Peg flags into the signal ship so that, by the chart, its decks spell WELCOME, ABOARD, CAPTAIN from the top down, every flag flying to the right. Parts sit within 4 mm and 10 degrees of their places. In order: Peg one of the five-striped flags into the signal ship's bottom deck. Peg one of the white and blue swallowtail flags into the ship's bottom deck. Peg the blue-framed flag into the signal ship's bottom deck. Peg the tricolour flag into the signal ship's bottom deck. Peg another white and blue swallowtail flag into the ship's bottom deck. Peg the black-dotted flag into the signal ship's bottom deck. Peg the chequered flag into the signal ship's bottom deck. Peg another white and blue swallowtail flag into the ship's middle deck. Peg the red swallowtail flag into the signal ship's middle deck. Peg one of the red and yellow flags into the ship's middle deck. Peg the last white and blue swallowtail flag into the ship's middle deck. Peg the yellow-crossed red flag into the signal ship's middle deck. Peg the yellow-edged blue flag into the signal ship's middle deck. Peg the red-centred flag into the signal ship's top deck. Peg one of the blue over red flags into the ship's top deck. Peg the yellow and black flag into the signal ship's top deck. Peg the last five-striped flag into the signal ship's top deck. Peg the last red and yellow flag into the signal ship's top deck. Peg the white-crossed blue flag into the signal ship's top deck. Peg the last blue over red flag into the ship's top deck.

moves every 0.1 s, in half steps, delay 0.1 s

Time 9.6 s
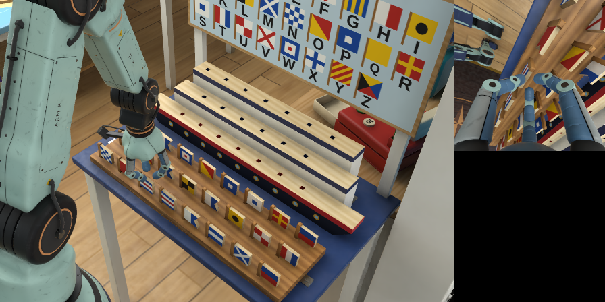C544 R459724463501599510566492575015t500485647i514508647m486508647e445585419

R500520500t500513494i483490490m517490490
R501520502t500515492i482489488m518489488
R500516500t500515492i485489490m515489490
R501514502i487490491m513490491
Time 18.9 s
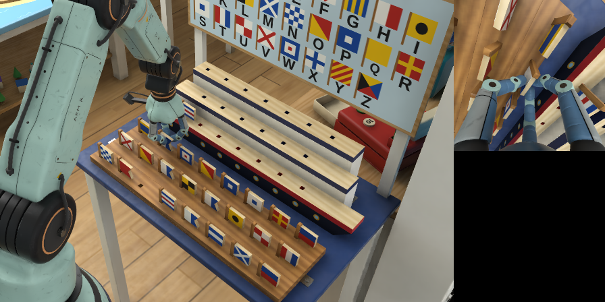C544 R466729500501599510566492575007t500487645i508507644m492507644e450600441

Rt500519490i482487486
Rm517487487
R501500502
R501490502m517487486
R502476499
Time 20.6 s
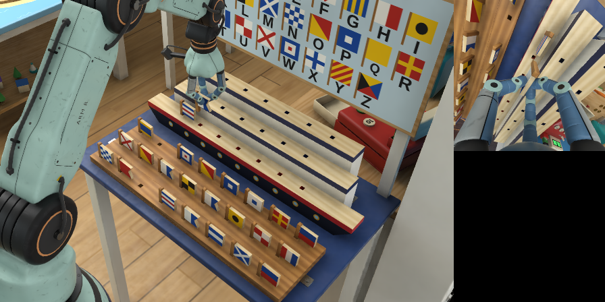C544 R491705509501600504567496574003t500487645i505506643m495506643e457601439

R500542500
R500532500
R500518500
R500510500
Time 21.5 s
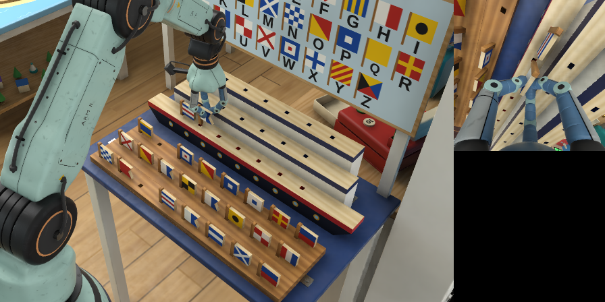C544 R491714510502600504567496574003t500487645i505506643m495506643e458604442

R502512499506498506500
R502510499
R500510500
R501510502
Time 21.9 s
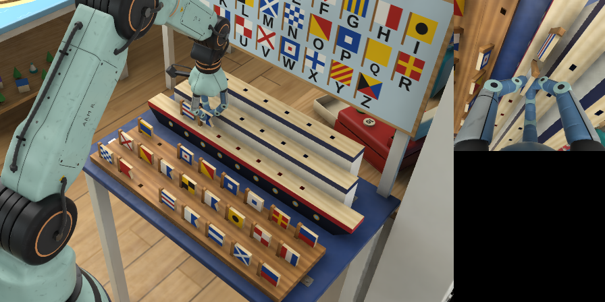C544 R491716509498600507566496575003t500487645i505506643m495506643e459604442

R501510502
R501510502
R501510502
R500510500
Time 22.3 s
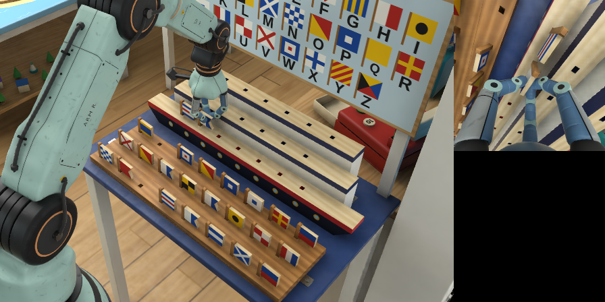C544 R491718510498600507566496575003t500487645i505506643m495506643e460605443

R500510500
hold
hold
R499504498t500517490i485489488m515489488
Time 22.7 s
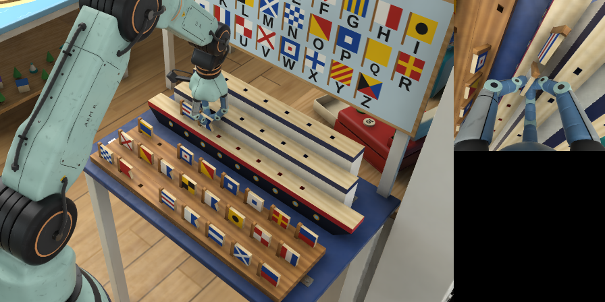C544 R491720510498600507566496575003t500487645i505506643m495506643e460606443

Rt500508496i493495495m507495495
R498500499t500499500i501500500m499500500
R498496499t500497500i502501500m498501500
R498484499t500496500i504501500m496501500
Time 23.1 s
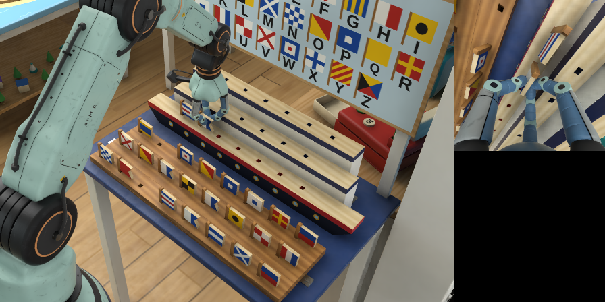C544 R491719510498600507566496575005t500487646i506507643m494507643e460606443

R499470498t500489500i511505501m489504501
R500466500t500491501i515505503m486505503
R502470499m488505503
R505482488t500498501i506502502m494502502
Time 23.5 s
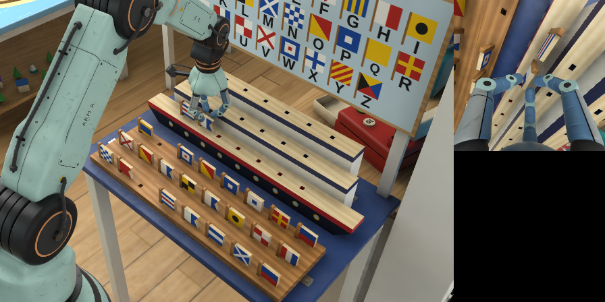C544 R491714509498600507566496575025t500477646i516511645m484511644e459604441

R510492472
R520500448t500499500
R527508425502500499500
R532510413
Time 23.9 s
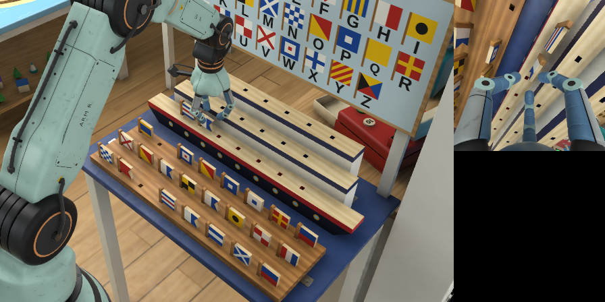C544 R494712503498600507566496575035t500475647i522513647m478513646e459600437

R535512408501500498500
R535516408
R533518408501500498500
R533518410
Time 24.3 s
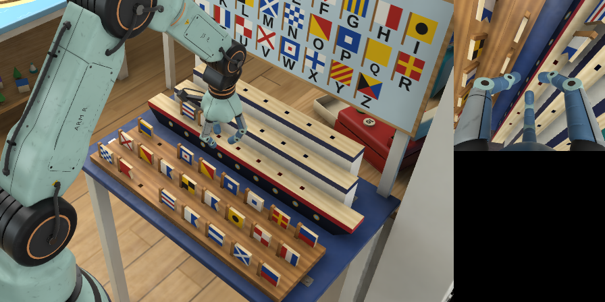C544 R502716481500600510566493575035t500475646i522513647m478513646e461594426

R531518417499498498500
R523516439
R514516462499500498500
R505516484
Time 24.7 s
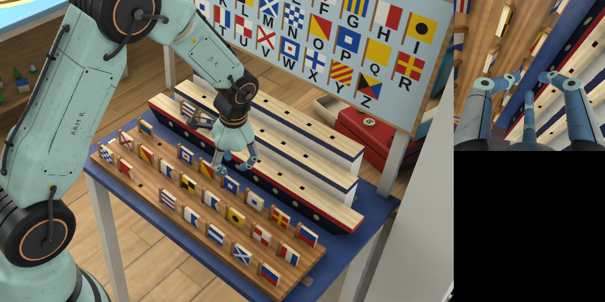C544 R507719466501599510565492575035t500475646i522513647m478513646e463593421

R501516496
R500512500
R500508500
hold
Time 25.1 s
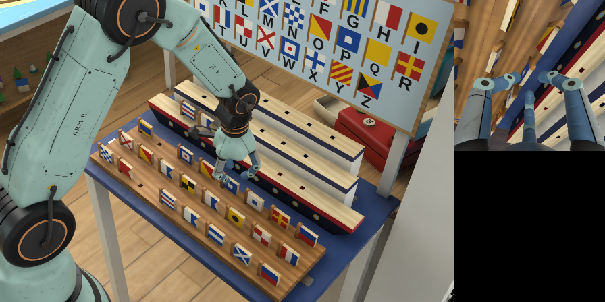C544 R508722464501599510566491575035t500475646i522513647m478513646e465594422

hold
hold
R501514502t500512500i490494500m510494500
R501526502
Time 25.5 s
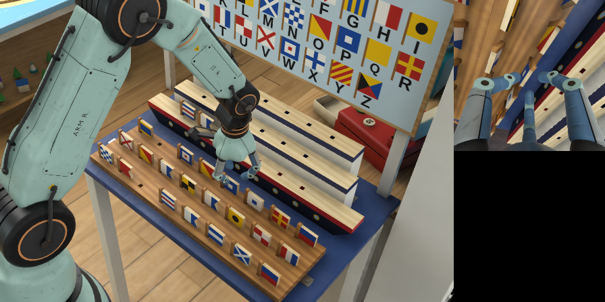C544 R508724464501599510566492575030t500477647i520512647m480512647e465595423

R501528502t500511500i490494500m510494500
R501522502t500505497i492495496m508496496
R501514502t500512493i485491490m515491490
R501508502t500518489i479487484m521487484
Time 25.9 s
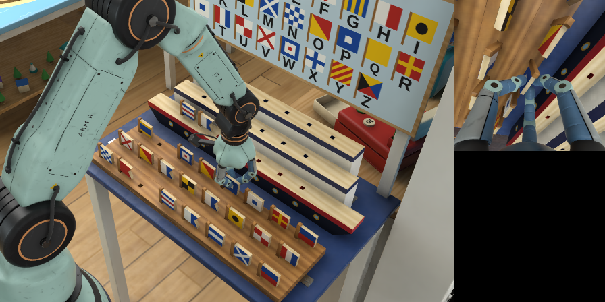C544 R508729464501600510566492575007t500486645i508506644m492506644e468597425

Rt500518490i481487486
Rt500519490m517488487
Ri483487487
Ri483487486
R500494500
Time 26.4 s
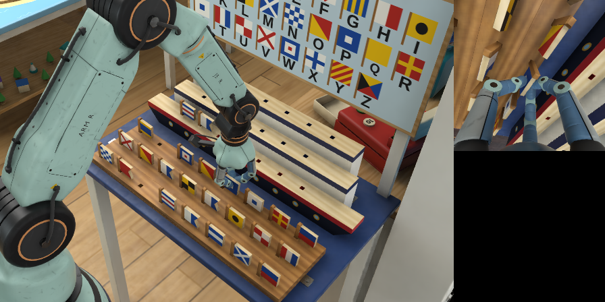C544 R508729464501600510566492575003t500487645i506506643m494506643e468597425

R502482499
R502472499
R502468501
R499468511
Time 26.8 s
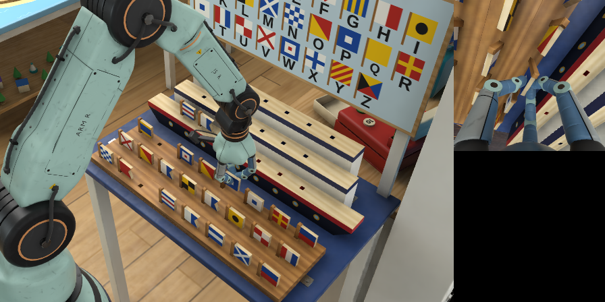C544 R508725464501599510566492575003t500487645i506506643m495506643e466595423

R496470526t500519489
R491470553498500501500
R492470576496502499500
R489474587496502499500
